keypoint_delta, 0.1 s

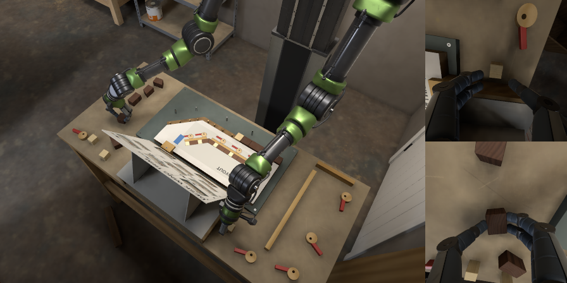R -426 1062 803, 0 100 0, 97 0 -26, 28, tips 0 -22 144, 12 23 146, -12 23 146. L 54 1011 300, 1 100 0, -54 1 -84, 43, tips 0 30 146, 12 -29 146, -12 -29 147. Base. Camera 1094, -1 85 53, 100 1 0

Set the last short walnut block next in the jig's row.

R500500500514500496485500504t500527488i500476491m500476491 L500500500497500496502500504t500501500i500499501m500499501 B500500500
